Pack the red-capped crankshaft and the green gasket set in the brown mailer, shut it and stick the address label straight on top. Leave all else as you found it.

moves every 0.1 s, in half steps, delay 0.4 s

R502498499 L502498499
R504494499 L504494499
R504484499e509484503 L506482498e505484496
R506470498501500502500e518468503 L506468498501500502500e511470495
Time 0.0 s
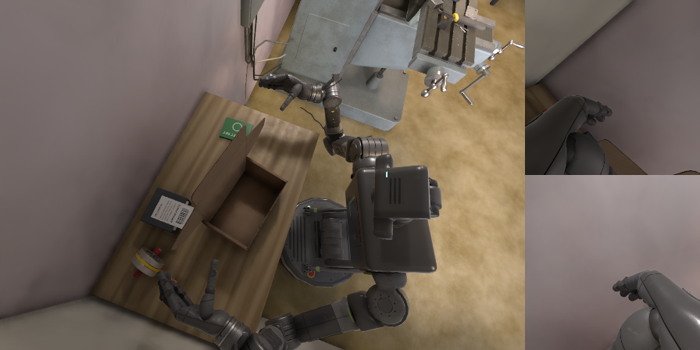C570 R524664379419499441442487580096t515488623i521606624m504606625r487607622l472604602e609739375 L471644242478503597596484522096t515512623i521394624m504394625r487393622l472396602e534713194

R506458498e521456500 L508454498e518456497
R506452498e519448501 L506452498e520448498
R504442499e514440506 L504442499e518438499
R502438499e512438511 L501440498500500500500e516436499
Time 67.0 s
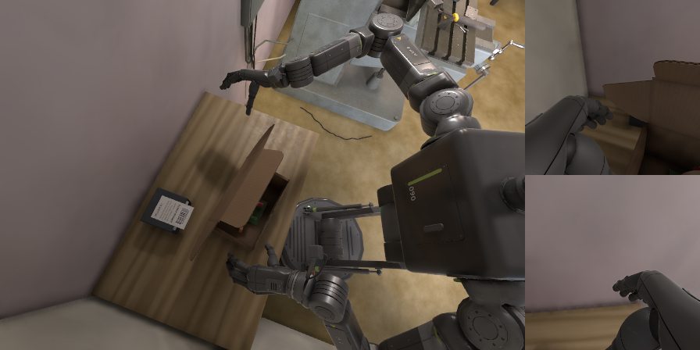C570 R493663371450579465430486570096t515488623i521606624m504606625r487607622l472604602e604627409 L506665252469577555595520526090t515506624i521401625m504401625r488400621l473401605e585678181

B491501482
B482502464
B473504447
B469505438
B467505436
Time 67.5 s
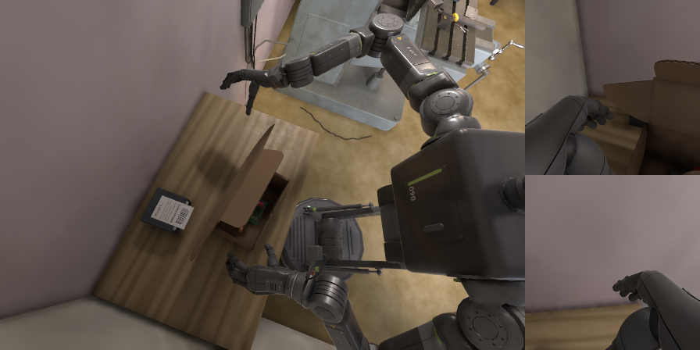C570 R493663371450579465430486570096t515488623i521606624m504606625r487607622l472604602e604627409 L506665252469577555595520526090t515506624i521401625m504401625r488400621l473401605e585678180

B471504443
B477503454
B487502472
hold
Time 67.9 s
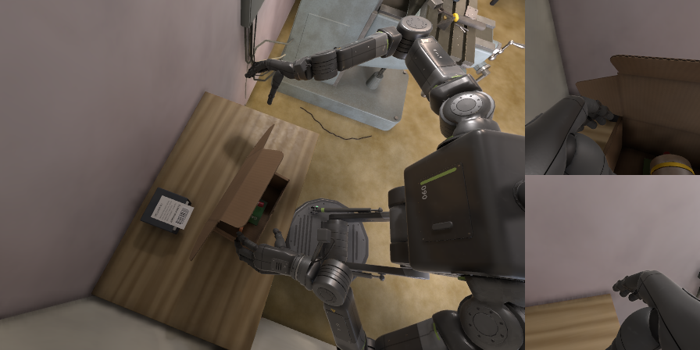C570 R517663386446579472440486579096t515488623i521606624m504606625r487607622l472604602e632627409 L513665266477577559597520513090t515506624i521401625m504401625r488400621l473401605e582678184

hold
hold
hold
hold
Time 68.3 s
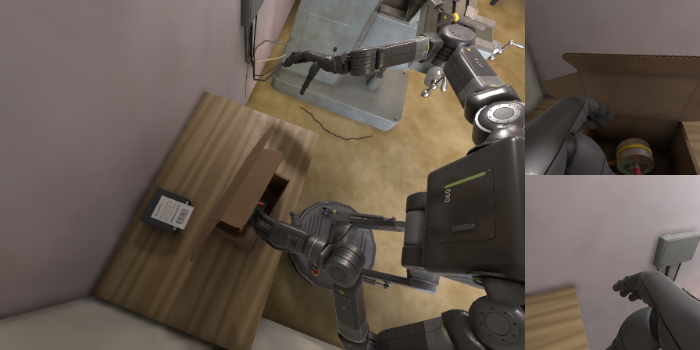C570 R544662397442579480451486586096t515488623i521606624m504606625r487607622l472604602e660627404 L524664279484577562598520499090t515506624i521401625m504401625r488400621l473401605e580678189

hold
hold
hold
hold
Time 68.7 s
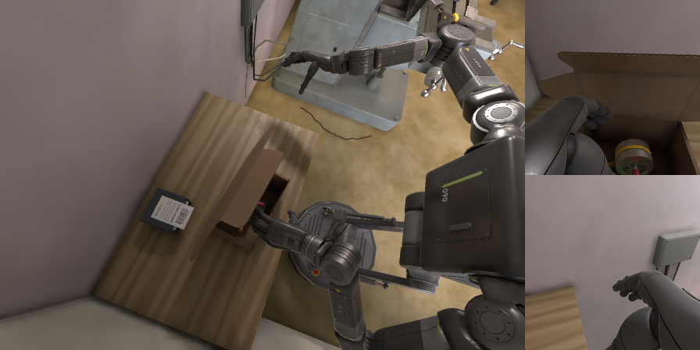C570 R542663397442579480451486586096t515488623i521606624m504606625r487607622l472604602e659627404 L522665279485577561598520500090t515506624i521401625m504401625r488400621l473401605e580678189

R488502481497500505500 L483502478504496499500
R476508463493500511500 L466504456510490497500
R466514441488500516500 L446508431515484495500
R463516432487502519500 L437510416520480496500
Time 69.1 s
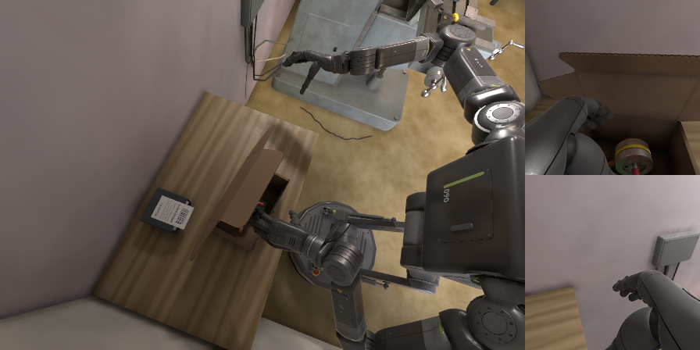C570 R543663397442579480451486586096t515488623i521606624m504606625r487607622l472604602e659627404 L523665279485577562598520500090t515506624i521401625m504401625r488400621l473401605e580678189

R466516427487504519500 L435512407519478494500
R470514428486504517500 L440512403517478495500
R478512427486506517500 L442510403517480495500e527482452
R481510424486508517500e466552477 L438510406517482495500
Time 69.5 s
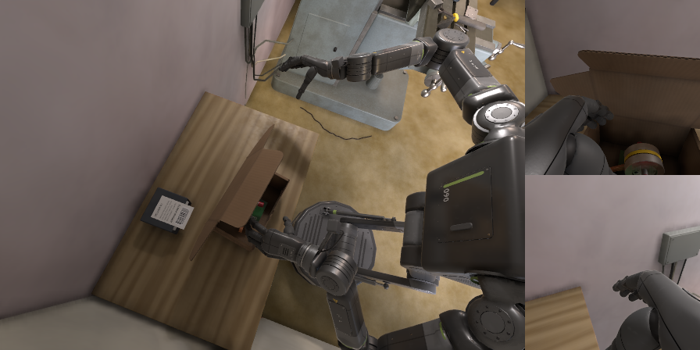C570 R538664391438574477452487587096t515488623i521606624m504606625r487607622l472604602e656631403 L517665272482574565598518506090t515506624i521401625m504401625r488400621l473401605e583677184

R485504415483512520500e462560470 L428504426522482496500
R485498402480514525500e456570459 L418498449529484498500
R487492402477514528500 L411490483534486500500
R486488404477514528500 L412484507532490503500
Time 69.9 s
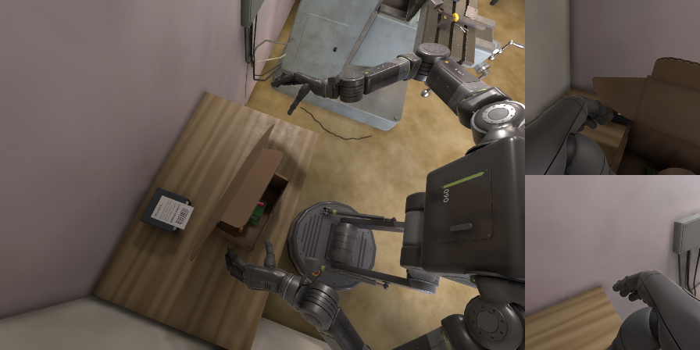C570 R532667376428564472456490589096t515488623i521606624m504606625r487607622l472604602e649642400 L504668253475566571597512522090t515506624i521401625m504401625r488400621l473401605e590675174

R483488415478512525500 L421484528530492503500
R478488425483510520500e451556440 L432484537524494503500
R465492446489506512500e450534452 L452488548515496502500
R456494463495502506500e449518461 L470492553
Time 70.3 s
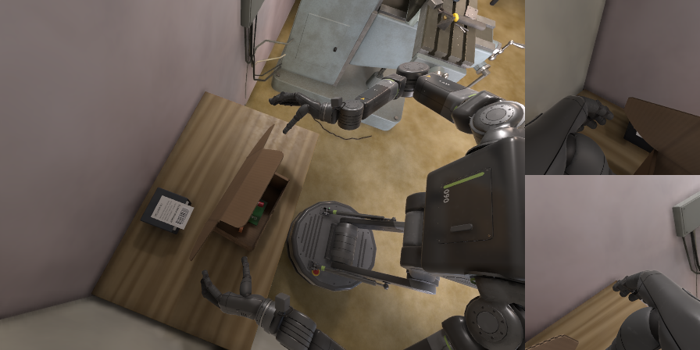C570 R529666358417548472465495594096t515488623i521606624m504606625r487607622l472604602e641655392 L488667242468553579594505534090t515506624i521401625m504401625r488400621l473401605e588674174

R451498477499500502500e455508470 L481498554
R457498483e462502476 L487498546
R474498489 L495496531
hold
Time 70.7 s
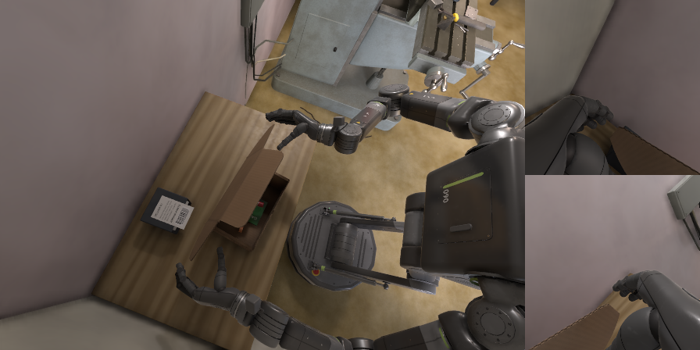C570 R523664343409532473472503596096t515488623i521606624m504606625r487607622l472604602e631667380 L473664249464538585592500538090t515506624i521401625m504401625r488400621l473401605e579676186

hold
hold
L502498499
hold
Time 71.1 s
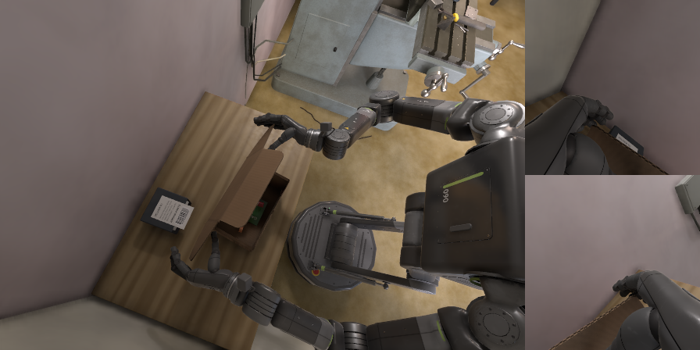C570 R514664339409531473472503596096t515488623i521606624m504606625r487607622l472604602e624668375 L470664258464538585592500539090t515506624i521401625m504401625r488400621l473401605e575677194

hold
R503498503 L502498501
R504498505
L502496501
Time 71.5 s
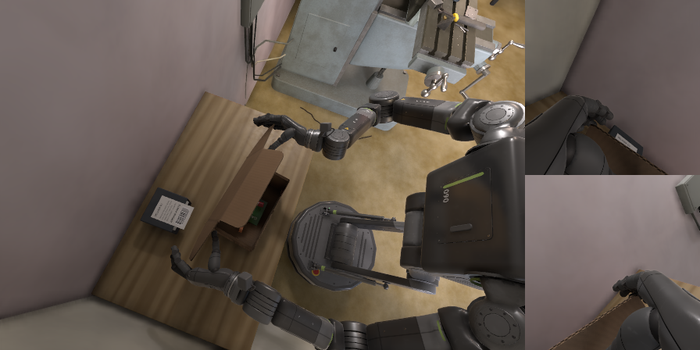C570 R514664339409531473472503596096t515488623i521606624m504606625r487607622l472604602e624668375 L470664258464538585592500539090t515506624i521401625m504401625r488400621l473401605e575677194

L502496501
hold
hold
R503498491501508502500 L513498509502494499500
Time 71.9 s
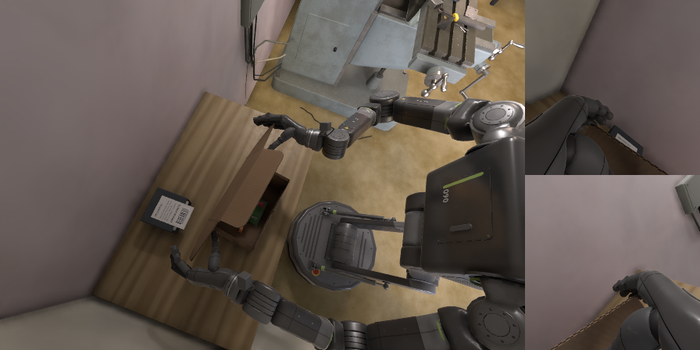C570 R515664339409531473472503596096t515488623i521606624m504606625r487607622l472604602e624668375 L470664258464538585592500539090t515506624i521401625m504401625r488400621l473401605e575677194

R504498480501518502500 L522498516502484501500
R505500475499528504500 L524500516502472501500
R506500479500534506500e465526438 L521500506500466500500
R513498473501536510500e465526433 L530498503498466499500
R520494461502532512500 L542496506494468495500e534524552
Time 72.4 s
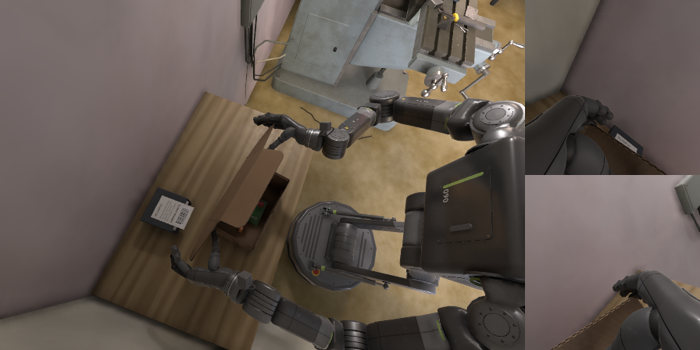C570 R515664339408531474474503596096t515488623i521606624m504606625r487607622l472604602e624668375 L470664259463538585592500540090t515506624i521401625m504401625r488400621l473401605e576677195

R521494452499522511500e485530429 L550494508492478494500e522514518
R521492446500512508500r501499500e496530432 L554490513491488492500r500503501e510502491
R518494442e499524442 L558492518489496493500r501506502e502498479
R514496443501500504500e495514456 L557494523489500491500r501507502e500500487
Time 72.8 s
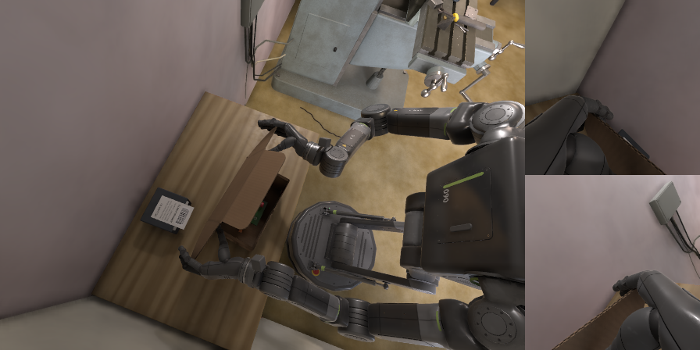C570 R516664335404527495495502600096t515488623i521606624m504606625r487607622l472604602e617674363 L474664261447538576582500558090t515506624i521401625m504401625r487399621l473401605e583685209

R509500447l504499500e491508463 L552500528489502491500r502507502l504500500e502502501
R508504450499498498500l505499500e490506466 L548502529487504491500i500501501
R507504454502490493500i498498500 L544500529485510492500r501504501l504500500
R511504461505482488500 L542500523483516493500r500501500
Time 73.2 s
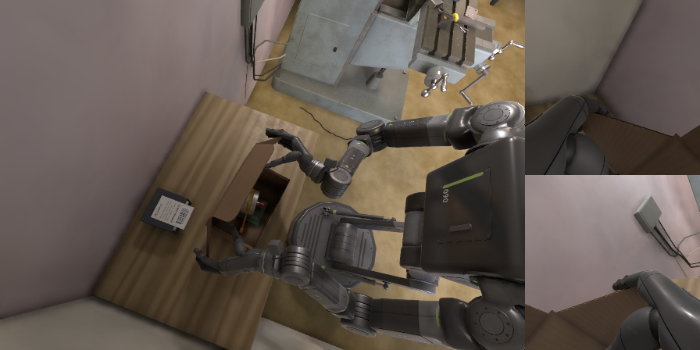C570 R520663326403522506506502600096t515488623i522607624m504606625r487607621l469605602e615679350 L484664261440545567574499567090t515506624i521400625m504401625r486396621l469401605e586686210

R513500467507474483500i499499500 L539498518482522495500r499498499l501500500e498498488
R516500470508470479500i500501500 L536498514480528496500r499497499l499500500e494496481
R514500477510468478500i501501500l500503498 L530496510478532496500
R513500481512468478500l498504498 L523496506479534498500
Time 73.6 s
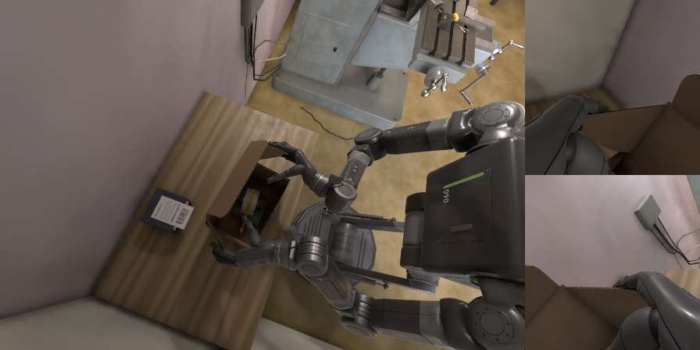C570 R521664316403524503504501600096t515488623i521606624m504606625r488607622l473602604e614680344 L493665266445554564575500566090t515505624i521400625m504401625r488403622l473400605e587687210

R511498488515468479500e499482540 L517494501479534498500i500503501
R509498489515468479500e498480542 L515498500479536498500
R510502493515468479500i501497501e497478540 L516498499479534500500
R514504492515470479500i501496501l499500500e499482538 L518502497481532499500i501504500
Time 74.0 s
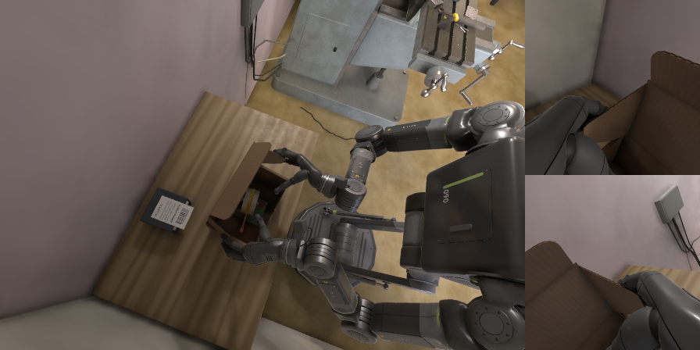C570 R524665309408537487484496599096t515488623i520607623m504606625r488607622l475601604e615680347 L501665268458564564586505551090t515506624i521399625m504401625r487401622l473402605e586686206

R519510494515472481500i501496501e503482539 L521508494485524500500
R524514497518472482500i501495501 L522516491488518502500
R527518498518472482500i501494502 L522520491490516503500
R529520498518474482500i501492503 L522520489490514503500i501503501
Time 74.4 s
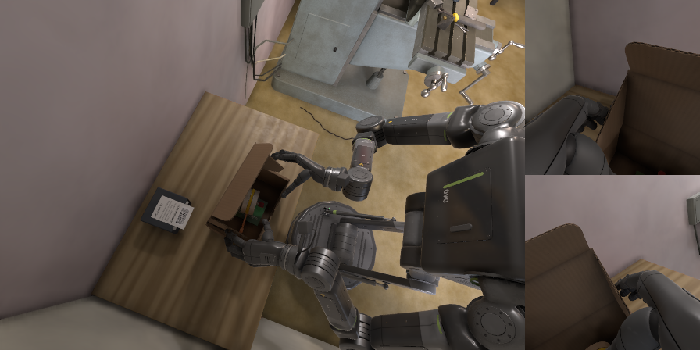C570 R526666306419552472463491592096t515488623i521608623m504606625r488607622l472605602e615677355 L504666268473574562595510528090t515506624i520399626m504401625r487401622l473402606e581681197

R525522499515476487500i501492503 L517520489492510502500
R521522502514480490500i500492502 L516522489494508502500
R520522504512480492500i500494501 L514524490495506504500
R520522504512482492500i500496501 L511524488495506504500i500501500
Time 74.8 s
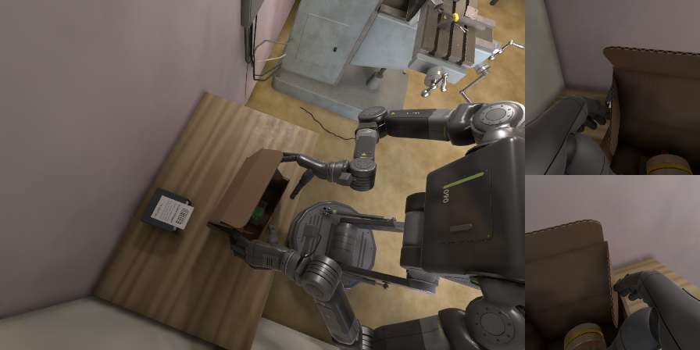C570 R531669305433565465444487582096t515488623i521605624m504606625r488607622l472605602e616673363 L508669266482579558598513513090t515506624i521401625m504401625r487401622l473402606e582679190

R518520505510484493500i500497501 L509522489497506503500
R516518504508486493500 L510518491496506501500
R509510502i500499500 Li501500500
R504504501 Li501499500
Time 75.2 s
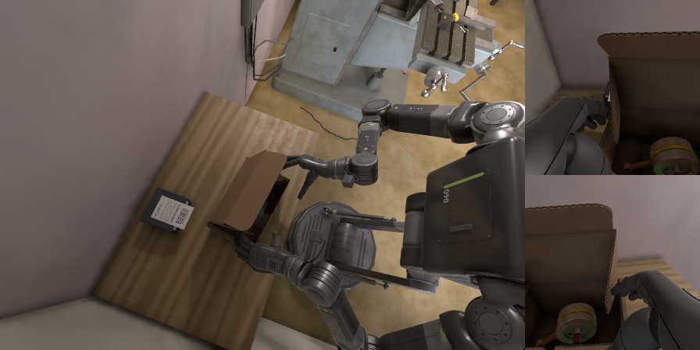C570 R536674305444574463432484571096t515488623i521597626m504606625r488607622l472605602e619671368 L512673264484581556599515507089t515506624i521402626m504401625r487401622l473402606e586679185

Ri500502499 L501500502
hold
hold
hold
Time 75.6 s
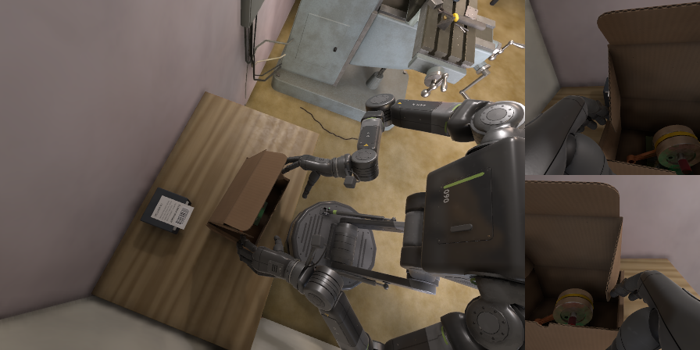C570 R539678306451578462425483564096t515488623i521595627m504606625r488607622l472605602e622669372 L513677262484583554599517503089t515506624i521402625m504401625r487401622l473402606e589679181

Li500500501
R498498501
Re495494504
Ri500499500 Li500501500
hold
R500500500i501499501
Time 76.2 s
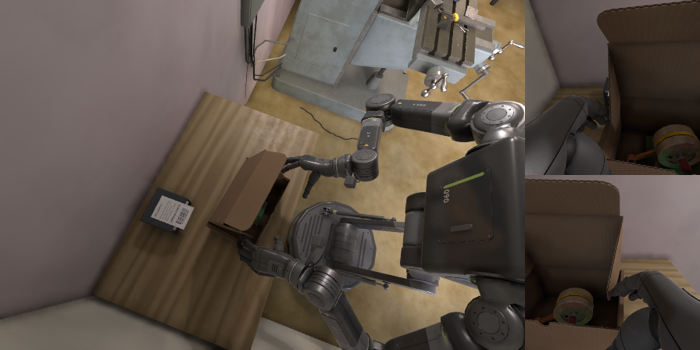C570 R540678306451578462425483564096t515488623i521596626m504606625r488607622l472605602e622669372 L513678262484583554599517503090t515506624i521401625m504401625r487401622l473402606e589679181

hold
R500500500500498500500i501499501 Li500501499
hold
hold
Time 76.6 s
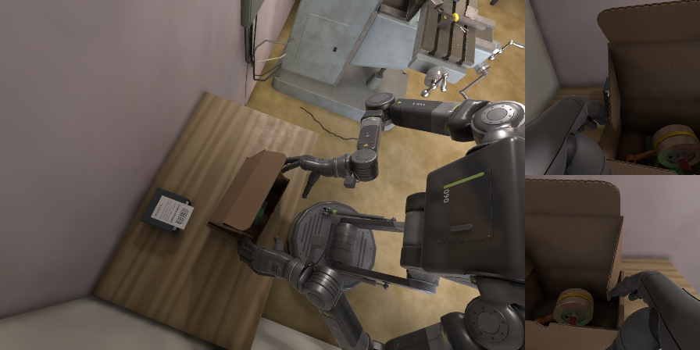C570 R539678305450578462425483564096t515488623i520596626m504606625r488607622l472605602e621669373 L513678262484583554599517503090t515506624i521400626m504401625r487401622l473402606e589679181

Ri500501499 Li500501500
R506498513i500502499 L500492487501496502500t500494500i500508500m500506500r500506500l500505502
R515500535499496502500i500503499 L498484467499490502500t500489500i500513501m500511500r500511500l500510504
R516502560495492506500i500502500 L500470450497486505500t500488500i500514501m500512500r500512500l500510503
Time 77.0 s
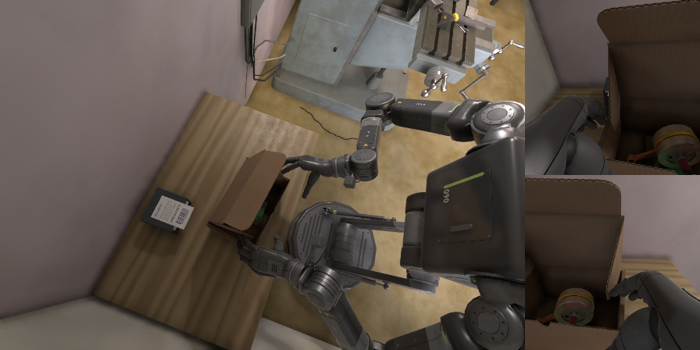C570 R539678305451578462424483563096t515488623i521596627m504606625r488607622l472605602e621669373 L513678262484583554599517503090t515506624i521401625m504401625r487401622l473402606e589679181

R508504575492486507500 L501454448496482507500t500490500i500507501m500506500r500505500
R482504580490484507500i500503499e563448571 L505432461495480510500t500496500i500498500m500505500r500505500
R449506580488480510500i500506498e538446556 L510412484491482511500t500497500i500501500m500501500
R420506576489480512500i500507498e511454538 L512398507489484514500t501485499i500509499m500505499
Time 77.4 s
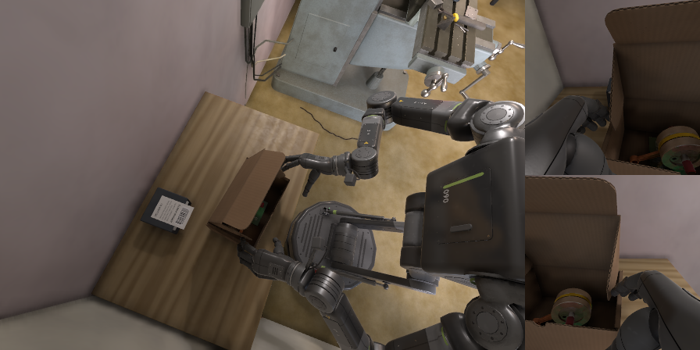C570 R540678308451578462424483563096t515488623i521597626m504606625r488607622l472605602e624668375 L513676259482583554598517506079t515500625i521407625m504406625r487406622l473408608e590679180

R409510571487480512500e492462523 L511396517488486514500t500499500i500504500m500502500
R404508564487480512500 L511400524488490516500t501488499i500505500m500505500
R401510561488480510500 L512406532488496516500t500507500i500496500m500500501
R400510549488482510500 L510420541488504516500m500499500
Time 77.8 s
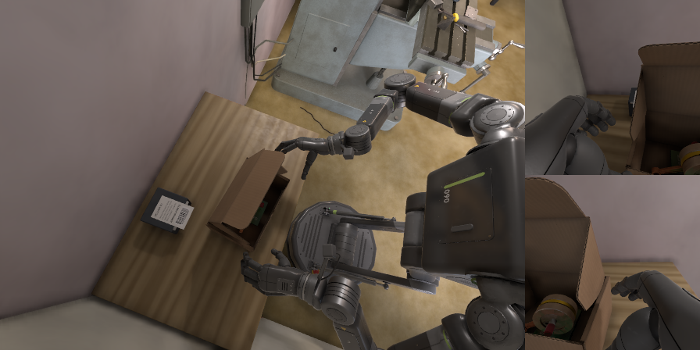C570 R537679323451573451418482555096t515488623i521601625m504606625r488607622l472605602e636659388 L514664251470583548595524517064t515492625i521412626m504414625r487414622l473413609e587677179

R399512539488482510500 L509430550488514516500e436460544
R400512530490484509500 L508442554488520514500e448462536
R402510527493488511500 L506450557489522514500e458466533
R408508519494488508500 L505456559489524514500
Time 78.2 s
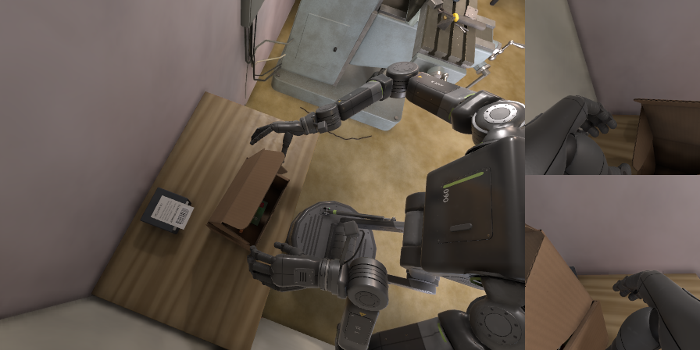C570 R519681336454564439413480544096t515488623i521606624m504606625r488607622l472605602e631651392 L515644255458582538591536522049t516483624i521419626m504418625r487415622l473413609e571671189

R419508501496488507500 L503466566489530514500
R427504480496488507500 L502474570491534513500
R446510453495490506500 L501488575493536512500
R462508436495494504500 L499498573495536512500
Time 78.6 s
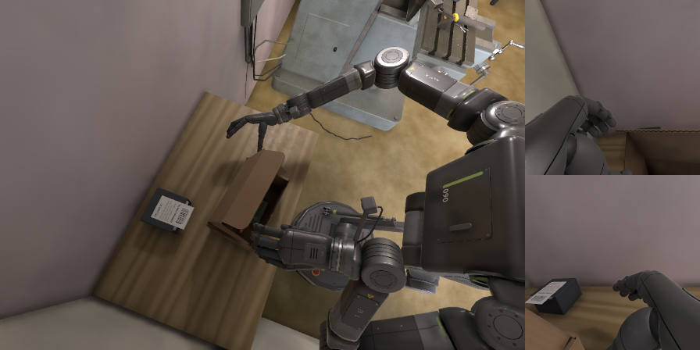C570 R496684343458555428409477535096t515488623i521606624m504606625r488607622l472605602e605633385 L516631267454581536588548506060t515490624i521415625m504416625r487415622l473413609e558662200

R474508428497496503500 L499504573495538512500
R479506431499496502500 L498506570497536509500
R485504442499496502500 L498506555498528507500
R490504459499498502500 L497504539499518504500
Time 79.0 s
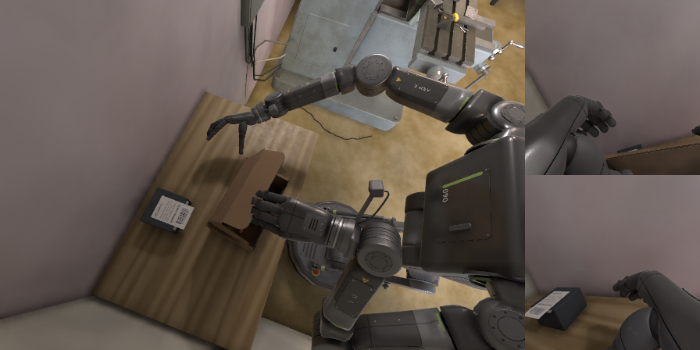C570 R484686340462552423408474529096t515488623i521606624m504606625r488607622l472605602e593632373 L516627280455580541583554486060t515490624i521415625m504416625r487415622l473413609e555660204

R496500478 L499502519501510502500
L502500508
hold
hold
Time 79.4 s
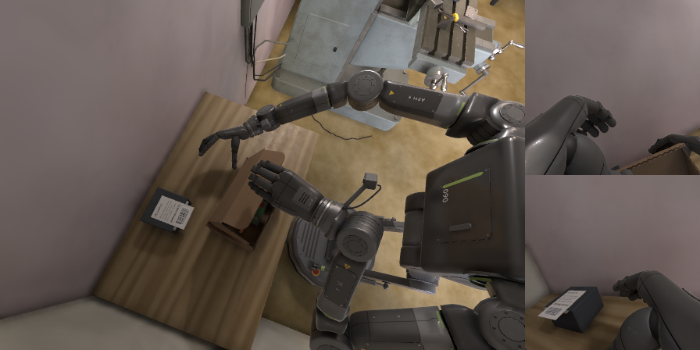C570 R479687326464549421407473526096t515488623i521606624m504606625r488607622l472605602e587637363 L516628294461578548574558465060t515490624i521415625m504416625r487415622l473413609e555660206

hold
hold
hold
R506496498
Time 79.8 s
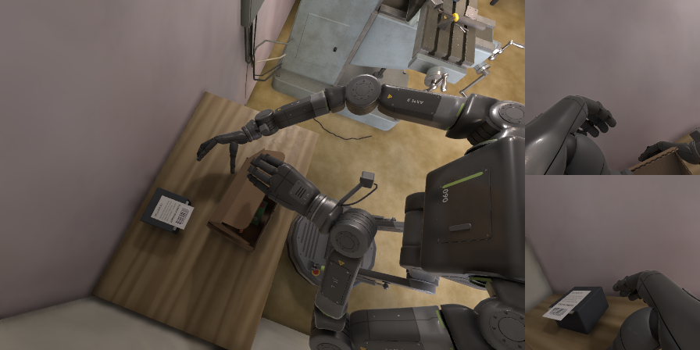C570 R478688324463549421407473526096t515488623i521606624m504606625r488607622l472605602e587638361 L516629297462578550571559462060t515490624i521415625m504416625r487415622l473413609e555660207

hold
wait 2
R507498494 L492490502t500503500i500498500m500498500r500498500l500497500
R510498491498500501500 L481486506499502502500t500506500i500494500m500494500r500494500l500495499
R510498491 L478490509
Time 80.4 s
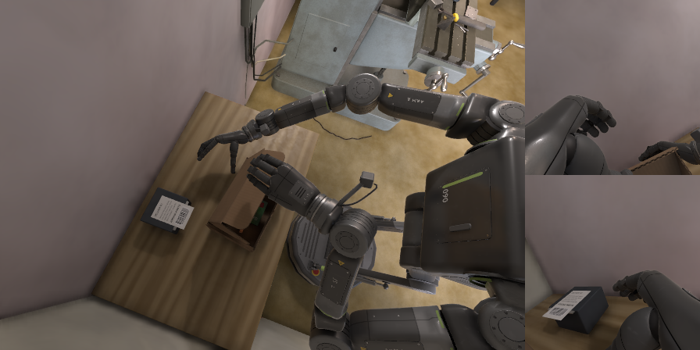C570 R478687324463549421407473526096t515488623i521606624m504606625r488607622l472605602e587637362 L515629297462578550572559462060t515490624i521415625m504416625r487415622l473413609e555660207

R508498493 L479500508l500498499
R508496493 L486508508t500502500
R507498494 L488516508
R505498494 L495520504
L504522499t499500500l499496499
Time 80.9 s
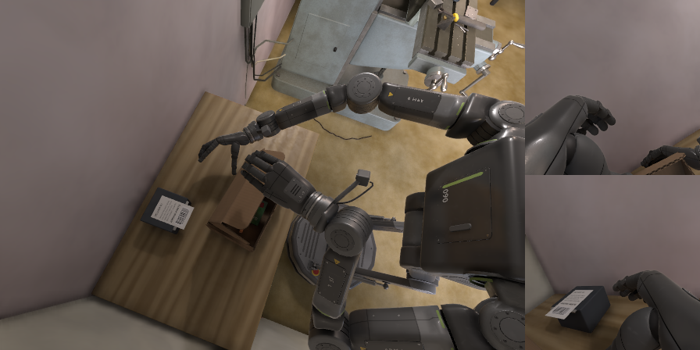C570 R479688322463548420407473527096t515488623i521606624m504606625r488607622l472605602e588638363 L512627298462578549571559461069t515495624i521411625m504411625r487410622l473410609e554659207

R503498497 L516522491
Rt501498499 L526522488
L531518485e516514476
Rt501497499 L532520482
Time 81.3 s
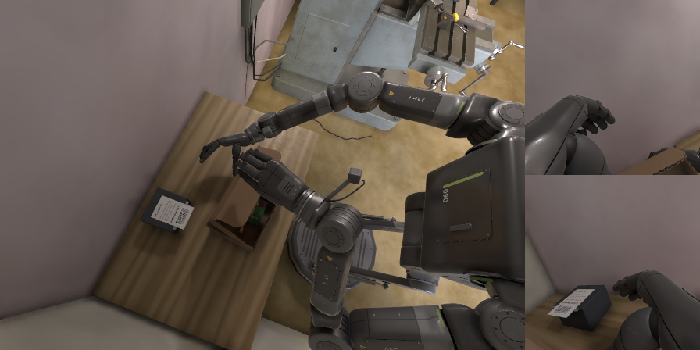C570 R480688321463548421408473527096t515489623i521606624m504606625r488607622l472605602e589638364 L510630299462578550571559461072t515497624i521410625m504410625r487409622l473412609e554660208

R504496499 L534526481
L537534483
Rt502496499 L534540481
Rt502496498 L534542481
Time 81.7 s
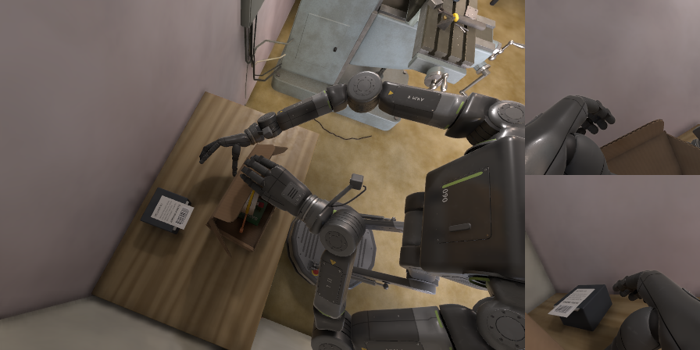C570 R480688321463548421408473527096t515490623i521606624m504606625r488607622l472605602e589638364 L514634297462578550571559461072t515497624i521410625m504410625r487409622l472408608e558663204

L533544484
Rt502496498 L529540485m500502500
Rt500499500 L519526492r500502500
Rt499501501
